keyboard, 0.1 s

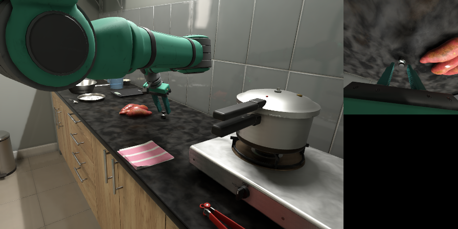R -26 371 1145, 26 88 39, -83 0 56, 46. Camera 1256, 1 32 95, 100 -4 0

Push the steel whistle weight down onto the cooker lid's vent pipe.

> a1 f1 w1
